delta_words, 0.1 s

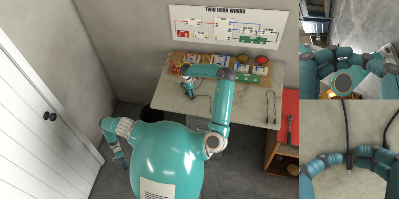R 12 1481 1044, 1 100 0, 42 -1 -91, 18, tips 0 -18 129, 12 17 130, -12 18 130. L -477 1885 702, 40 38 -83, -21 92 32, 0, tips 0 6 129, 12 -3 130, -12 -3 130. Base. Camera 2340, -13 82 56, 99 16 0

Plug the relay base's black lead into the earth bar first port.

R down 4 close 1t500502501i500498501m500498501 L right 0i500500500m500500500 B500500500
